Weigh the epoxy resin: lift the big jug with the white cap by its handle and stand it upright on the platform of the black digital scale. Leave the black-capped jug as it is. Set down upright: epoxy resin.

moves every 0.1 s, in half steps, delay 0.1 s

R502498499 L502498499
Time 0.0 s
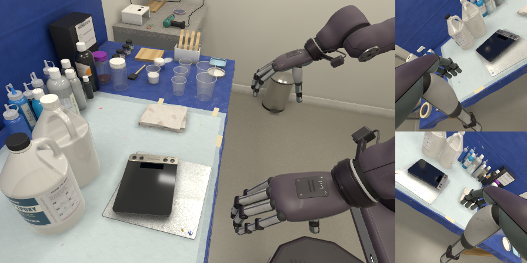C542 R572605413500600500402500518114t515476637i521609641m504609641r487610636l472611618e689530406 L545603308500600500598500482114t515524637i521391641m504391641r487390636l472389618e650530256

Rt508505502i500504499m500501500
Rt538528503i502518494m500509500r500505499l500501500
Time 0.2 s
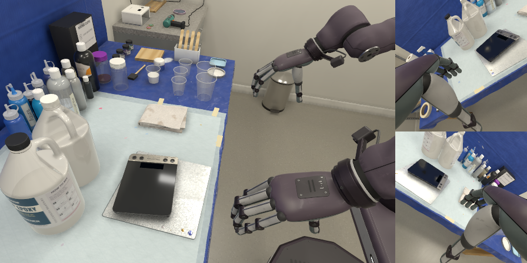C542 R572605413500600500402500518114t517477638i521610640m504610641r487610636l472611618e689530406 L545603308500600500598500482114t515524637i521391641m504391641r487390636l472389618e650530256

Rt565565490i503529487m500533495r498518496l497506496
Rt559596465i505539476m500541490r497533489l494513491
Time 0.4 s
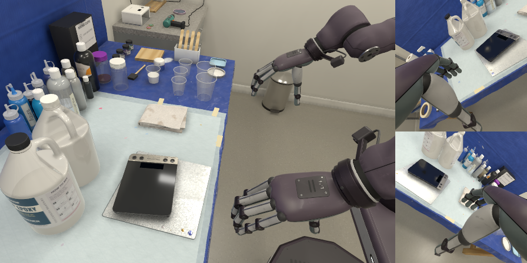C542 R572604413500600500402500518106t558505640i523628634m504624640r487618635l471611618e689530406 L545603308500600500598500482114t515524637i521391641m504391641r487390636l472389618e650530256

Rt515605447i503525483m500544478r496537484l490521483
Rt482576457i502513489m500526483r497526484l490521481
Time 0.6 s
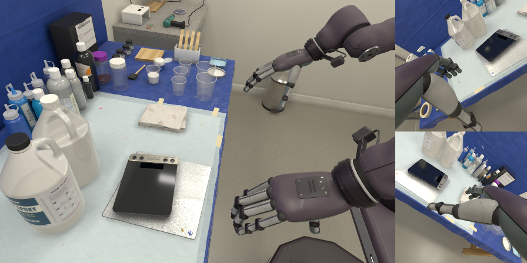C542 R572604413500600500402500518074t590559617i525648621m504649633r485638628l468618614e689530406 L545603308500600500598500482114t515524637i521391641m504391641r487390636l472389618e650530256

Rt474538479i501507492m500514488r498512489l493513487
Rt485512494i501506493m500505495r499508492l497506493
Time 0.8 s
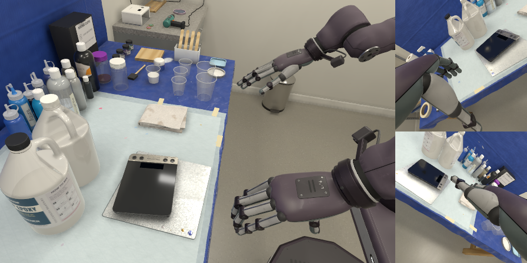C542 R572604413500600500402500518033t570614585i526655614m504668619r483656616l460633601e689530406 L545603308500600500598500482114t515524637i521391641m504391641r487390636l472389618e650530256

Rt492505498r499505495l498504495
R490500493495502503500l499504495
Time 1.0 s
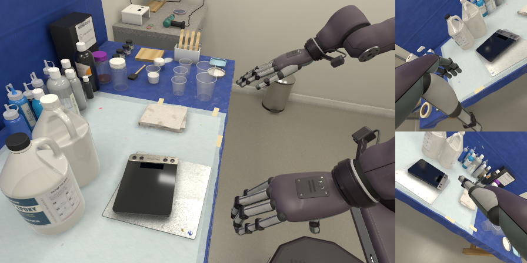C542 R572604413500600500402500518033t565617583i527659611m504670617r482661612l460633600e689530406 L545603308500600500598500482114t515524637i521391641m504391641r487390636l472389618e650530256

R471500483488504505500
R447500468479506508500
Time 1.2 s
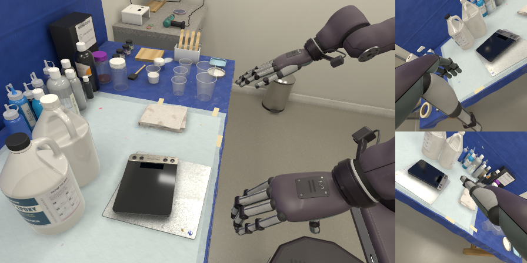C542 R570605412499600497402500519032t562618582i527659610m504671616r482661611l459635597e687530406 L545603308500600500598500482114t515524637i521391641m504391641r487390636l472389618e650530256

R423500455469508512500t499500500
R408502444462510516500
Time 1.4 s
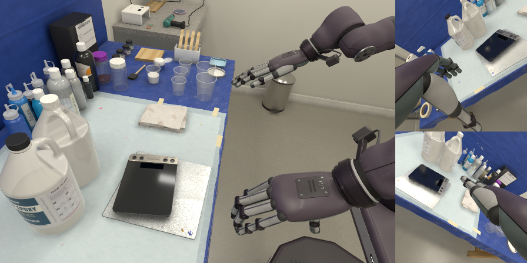C542 R564605409496599490402499521031t561619583i527659610m504671616r482661611l459636597e683530407 L545603308500600500598500482114t515524637i521391641m504391641r487390636l472389618e650530256

R397502439458512517500
R392502436455514518500
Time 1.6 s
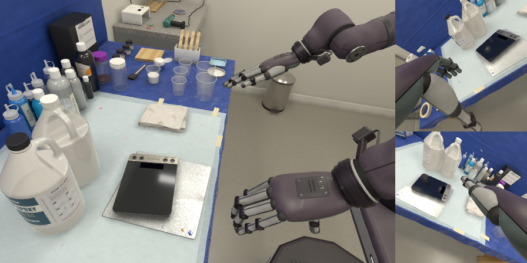C542 R556605403492597479403497524032t561618582i527659610m504671616r482661611l459636597e676530409 L545603308500600500598500482114t515524637i521391641m504391641r487390636l472389618e650530256

R390504435455514518500
R390504433455514518500
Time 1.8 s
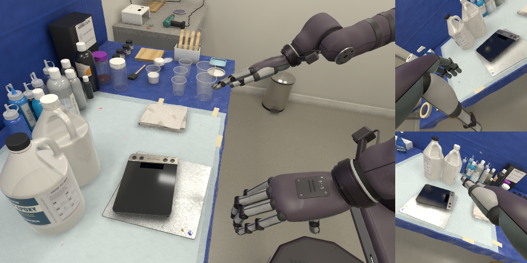C542 R546605397486594467404496528032t561618582i527659610m504671616r482661611l459636597e669531410 L544603308500600500598500482114t515524637i521391641m504391641r487390636l472389618e650530256

R390506433455512518500
R390504433455512520500
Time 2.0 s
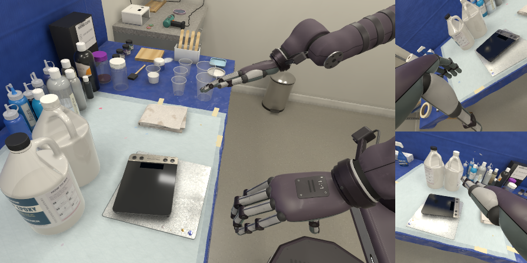C542 R539605393482590459405495532032t561618582i527659610m504671616r482661611l459636597e665531410 L544603308500600500598500482114t515524637i521391641m504391641r487390636l472389618e650530256

R390506433455514520500
R390506433455514520500
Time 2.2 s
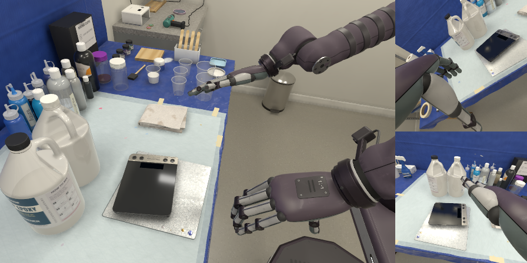C542 R529606387476583449407494535032t561618582i527659610m504671616r482661611l459636597e658533411 L544603308500600500598500482114t515524637i521391641m504391641r487390636l472389618e650530256

R390506433455514520500
R390506433455514518500
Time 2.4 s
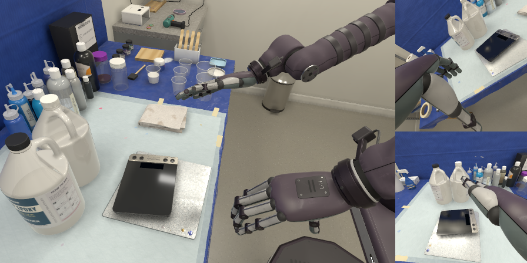C542 R518606379468572438409495540032t561618582i527659610m504671616r482661611l459636597e646536410 L545603308500600500598500482114t515524637i521391641m504391641r487390636l472389618e650530256

R391506431455514518500
R391508431455514518500
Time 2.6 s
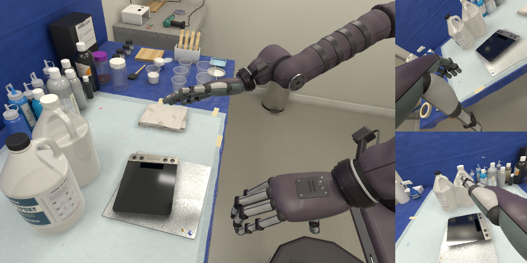C542 R508606373463562431410496544032t561618582i527659610m504671616r482661611l459636597e638538408 L545603308500600500598500482114t515524637i521391641m504391641r487390636l472389618e650530256

R391508431455514520500
R389510431455514520500
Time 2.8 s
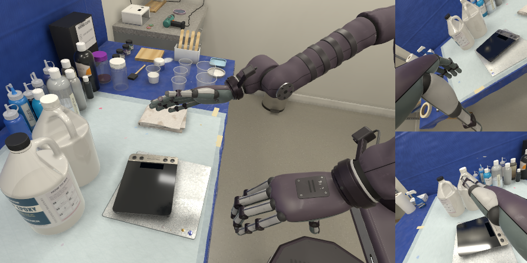C542 R499606367458551425412497548032t561618582i527659610m504671616r482661611l459636597e629542406 L545603308500600500598500482114t515524637i521391641m504391641r487390636l472389618e650530256

R388512433455514520500
R390520435455514518500e393576451
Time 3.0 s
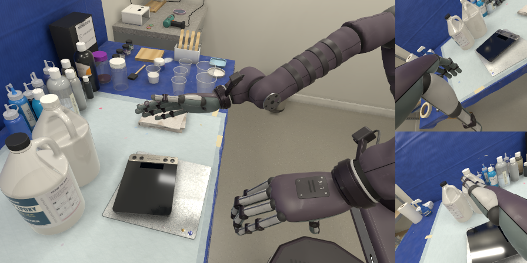C542 R489607361452539421414499551032t561618582i527659610m504671616r482661611l459636597e621547403 L545603308500600500598500482114t515524637i521391641m504391641r487390636l472389618e650530256

R390528439456514516500e395588451
R397540452460514516500
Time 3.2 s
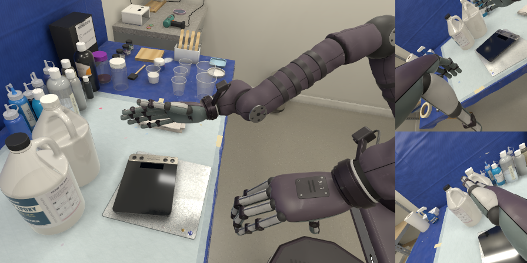C542 R482607357449530419416501554032t561618582i527659610m504671616r482661611l459636597e617551402 L544603308500600500598500482114t515524637i521391641m504391641r487390636l472389618e650530256

R407548463465512515500l500502498
R425550478471510513500
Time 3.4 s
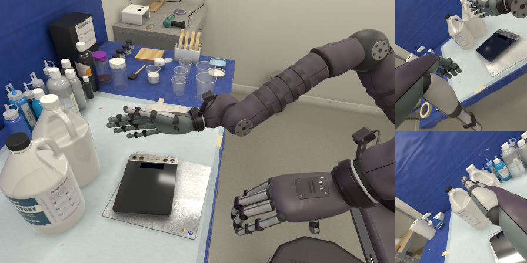C542 R473610353445519418417503556032t561618582i527659610m504671616r482661611l459636597e608558398 L544603308500600500598500482114t515524637i521391641m504391641r487390636l472389618e650530256

R443542488478508510500l499502497
R464530496486506506500l500500499
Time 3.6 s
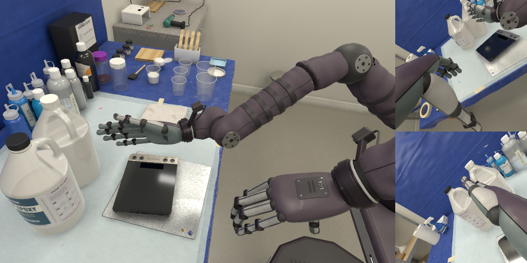C542 R467614351443511418418505558032t561618582i527659610m504671616r482661611l459638595e602566396 L544603308500600500598500482114t515524637i521391641m504391641r487390636l472389618e650530256

Rl500499501
Rl500498502
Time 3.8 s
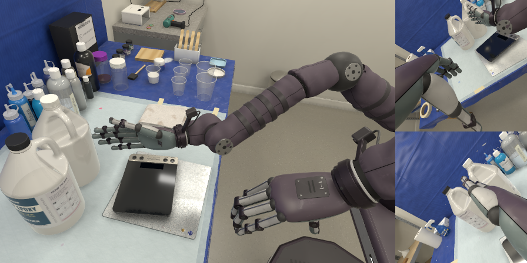C542 R463617351442506419419506559032t561618582i527659610m504671616r482661611l459637595e598573395 L544603308500600500598500482114t515524637i521391641m504391641r487390636l472389618e650530256

R500500500498502501500
hold
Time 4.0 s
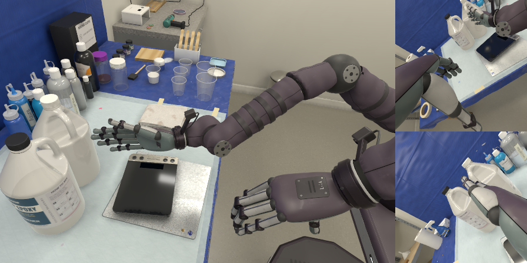C542 R463617351441505419420506559032t561618582i527659610m504671616r482661611l458636596e597573395 L545603308500600500598500482114t515524637i521391641m504391641r487390636l472389618e650530256

hold
R479498500
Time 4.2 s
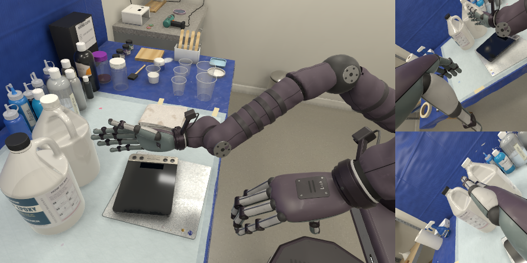C542 R463617351441505419420506559032t561618582i527659610m504671616r482661611l458636596e597573394 L545603308500600500598500482114t515524637i521391641m504391641r487390636l472389618e650530256

R456498500
R439500501
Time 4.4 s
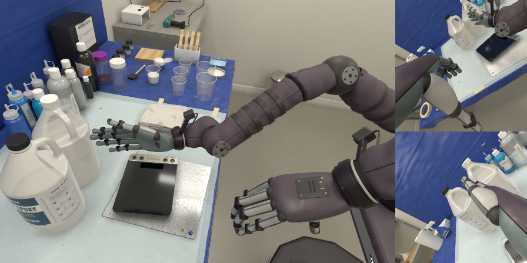C542 R460617351441505419420506559032t561618582i527659610m504671616r482661611l458636596e596576393 L545603308500600500598500482114t515524637i521391641m504391641r487390636l472389618e650530256

R437502503
R443500502
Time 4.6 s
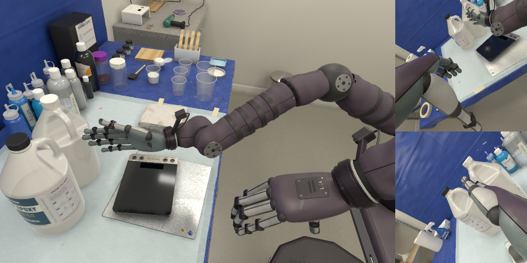C542 R455617351441505419419506559032t561618582i527659610m504671616r482661611l458636596e593581392 L544603308500600500598500482114t515524637i521391641m504391641r487390636l472389618e650530256

R449498504
R455498504
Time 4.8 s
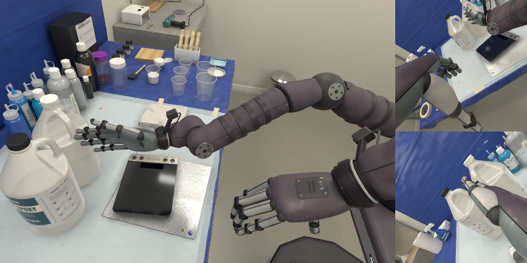C542 R450617350441505419419506559032t561618582i527659610m504671616r482661611l458636596e591587390 L544603308500600500598500482114t515524637i521391641m504391641r487390636l472389618e650530256

R457498504
R462498508
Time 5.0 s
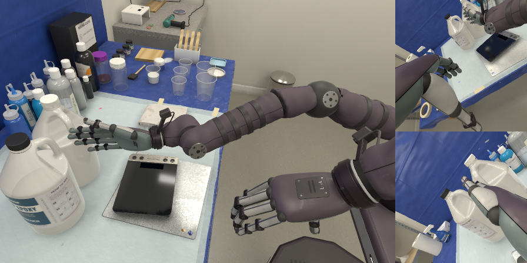C542 R446617350442505419419506559032t561618582i527659610m504671616r482661611l458636596e589592388 L545603308500600500598500482114t515524637i521391641m504391641r487390636l472389618e650530256

R468498518
R482500528500504500500
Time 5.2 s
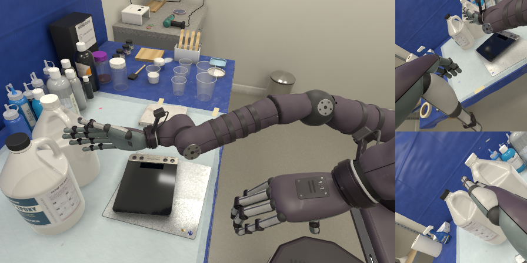C542 R443617351442505419419506559032t561618582i527659610m504671616r482661611l458636596e588598386 L544603308500600500598500482114t515524637i521391641m504391641r487390636l472389618e650530256

R494498534500506500500
R508496531
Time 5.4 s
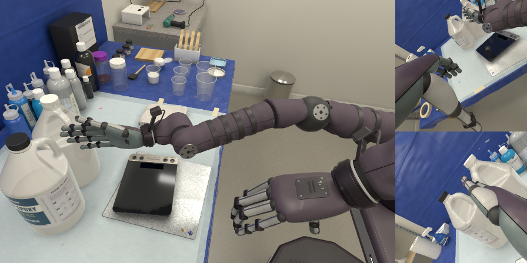C542 R442618353441505420420506560031t561618582i527659610m504669619r482661611l458636596e588600386 L544603308500600500598500482114t515524637i521391641m504391641r487390636l472389618e650530256

R516496532499506502500m500502497
R521498537m500504495r500501499
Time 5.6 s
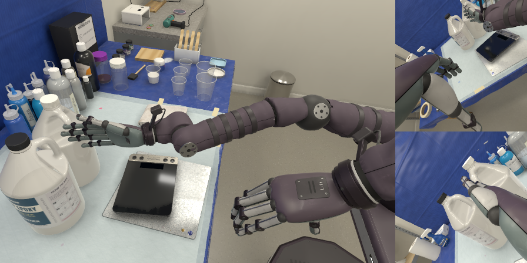C542 R442617354440505420420506560030t561618582i527659610m504667620r482660613l458636596e588599387 L545603308500600500598500482114t515524637i521391641m504391641r487390636l472389618e650530256

R522498540500506500500m500506494
R523498542500506500500m500507492r500503497
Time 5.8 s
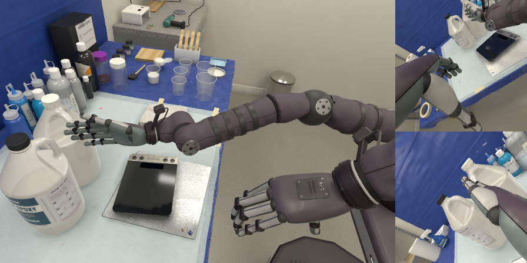C542 R444617357439505421421506561030t561618582i527659610m504667621r482659613l458636596e589595390 L545603308500600500598500482114t515524637i521391641m504391641r487390636l472389618e650530256

R521498542502506501500m500506493r500503496
R521498542502506501500
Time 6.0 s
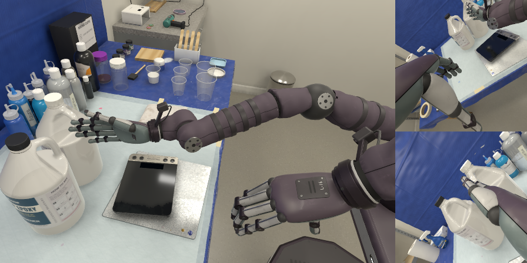C542 R446617359439505421421506562030t561618582i527659610m504668620r482660612l458636596e589593391 L545603308500600500598500482114t515524637i521391641m504391641r487390636l472389618e650530256

R519498541502506501500m500507492
R520498539500506500500m500507492r499502497
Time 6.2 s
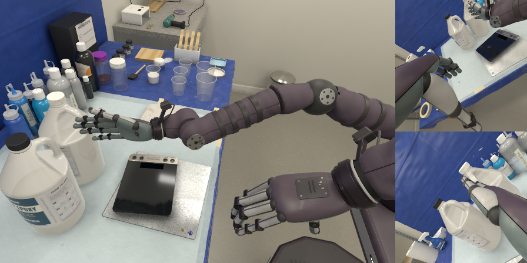C542 R447617362438505422422506563031t561618582i527659610m505669619r482661611l458636596e590590393 L544603308500600500598500482114t515524637i521391641m504391641r487390636l472389618e650530256

R519498541500506500500m500506492r499502498
R518498540500506500500m499506492r500501499
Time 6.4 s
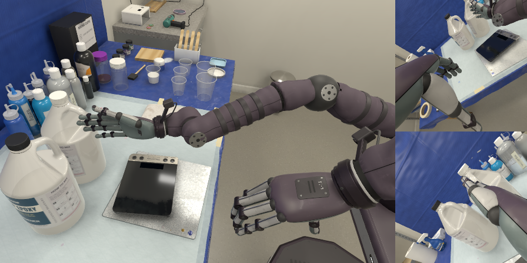C542 R448617364437505423423506563032t561618582i527659610m505671617r482661610l458636596e591588395 L544603308500600500598500482114t515524637i521391641m504391641r487390636l472389618e650530256

R516498540500506500500
R510498530
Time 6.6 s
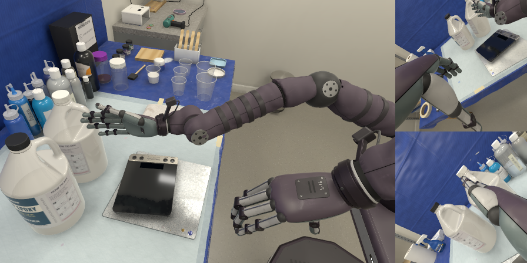C542 R449617367436505423424506564031t561618582i527659610m505670617r482662610l458636596e592586397 L545603308500600500598500482114t515524637i521391641m504391641r487390636l472389618e650530256

R507498521r500499501
hold
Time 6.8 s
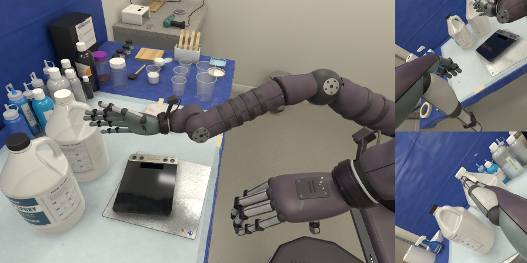C542 R450617369435505424424506565032t561618582i527659610m505671616r482662609l458636596e593585398 L545603308500600500598500482114t515524637i521391641m504391641r487390636l472389618e650530256

hold
Rm499504494
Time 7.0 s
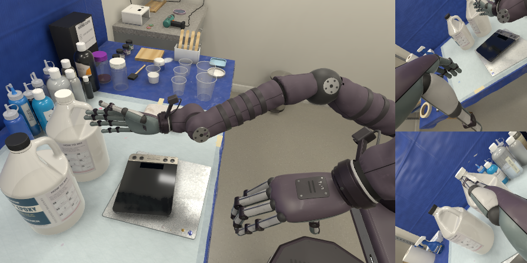C542 R450617369435505424424506565032t561618582i527659610m505671616r482661610l458636596e593585398 L545603308500600500598500482114t515524637i521391641m504391641r487390636l472389618e650530256

hold
Rt504498501i500498502m500499501
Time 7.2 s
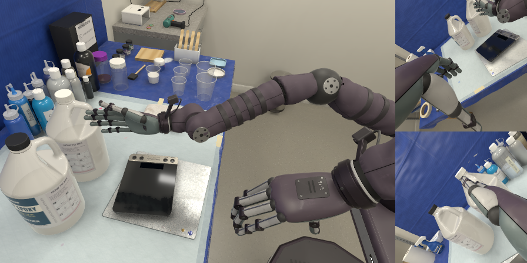C542 R450617369435505424424506565031t561618582i527659610m505670616r482661610l458636596e593585398 L545603308500600500598500482114t515524637i521391641m504391641r487390636l472389618e650530256

Rt523477514i499487513m500492508r500489511l500498502
Rt527441535i498472522m501478517r503439529l502476517
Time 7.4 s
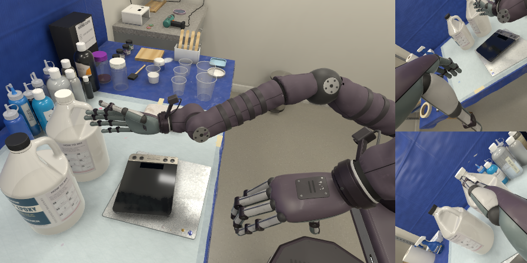C542 R450617370435505424424506565033t570613586i527655615m505668619r482658613l458635597e593585398 L544603308500600500598500482114t515524637i521391641m504391641r487390636l472389618e650530256

R503498503t499407551i498466522m501454521r507387504l510422517
Rt446391542i498466516m501452515r508392452l517403478
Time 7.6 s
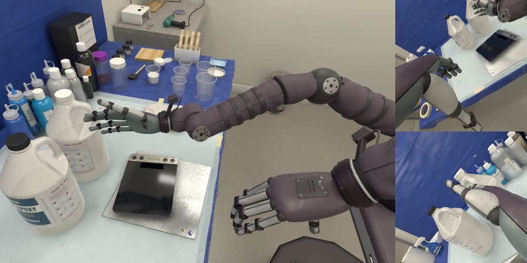C542 R450617370435505424425506565062t586560619i525631632m505643635r485590638l462600617e593585398 L544603308500600500598500482114t515524637i521391641m504391641r487390636l472389618e650530256

Rt431417519i499478508m501470506r506442433l515432448 L502498501
Rt455455501i499489504m501486501l508477453
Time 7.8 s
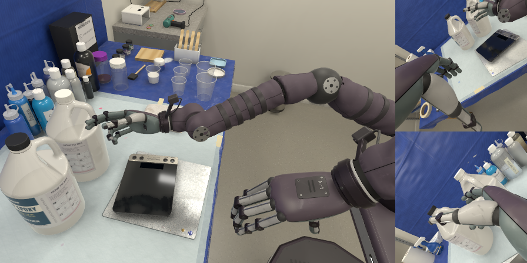C542 R450617370435505424425506566106t537493642i524613639m506614641r491532584l475533582e593585398 L545603308500600500598500482114t515524637i521391641m504391641r487390636l472389618e650530256

Rt485482495
Rt492494498r500500497l501500495
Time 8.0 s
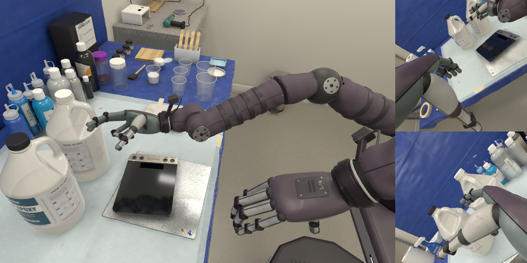C542 R450617370435505424425506566114t522479639i524610640m507611641r491532572l477531565e593585398 L544603308500600500598500482114t515524637i521391641m504391641r487390636l472389618e650530256

hold
R505500512500504500500e501494490
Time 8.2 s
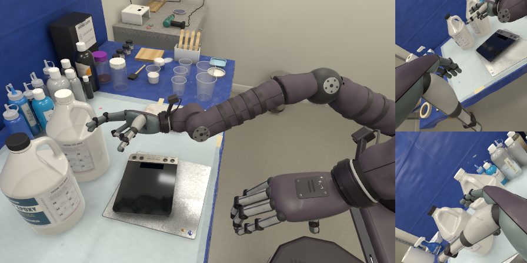C542 R450617370435505424425506566114t516476637i523610641m507609641r491532571l478531563e593585398 L544603308500600500598500482114t515524637i521391641m504391641r487390636l472389618e650530256

R512506532502512499500
R518512555502520499500
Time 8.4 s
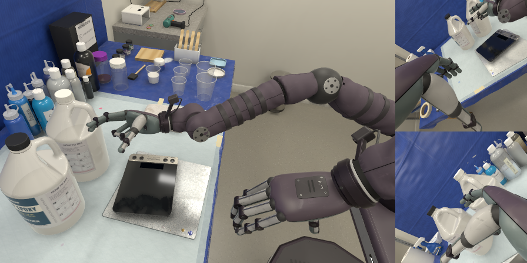C542 R450618371434505425425506566114t515475637i523609641m507609641r491532571l478531563e593584398 L544603308500600500598500482114t515524637i521391641m504391641r487390636l472389618e650530256

R522516577502526499500
R517516586502524501500
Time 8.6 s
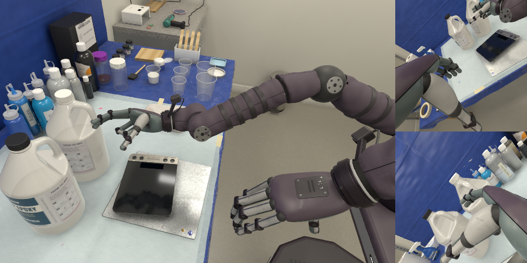C542 R451619376430506429429506571114t515475637i523609641m507609641r491532570l478531563e594582397 L544603308500600500598500482114t515524637i521391641m504391641r487390636l472389618e650530256

R505510585502520501500
R490504570500514500500
